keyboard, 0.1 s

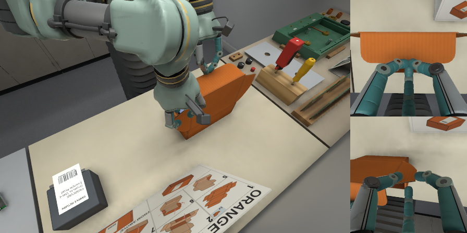R 19 357 240, 14 98 10, -99 15 -5, 27, tips 0 -22 147, 19 11 146, -19 11 146. L 99 341 398, 22 92 -32, -47 -19 -86, 0, tips 0 8 146, 6 -4 146, -7 -3 147. Base. Camera 578, 1 84 55, 100 -1 0

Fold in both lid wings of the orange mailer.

L> f6
